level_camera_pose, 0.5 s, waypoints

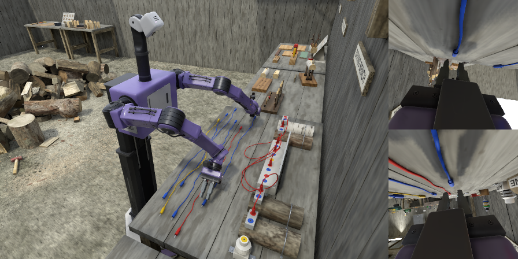R 29 837 758, -35 62 -70, 89 0 -45, 22. L 425 837 1533, 34 62 71, -90 0 44, 22. Base. Camera 883, -1 53 85, 100 2 0
R507709439465562430589500455022 L606709633534562571410500544022 B500500500

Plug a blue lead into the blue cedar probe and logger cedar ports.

R508716440465562429590500456022 L606717633534562571410501543022
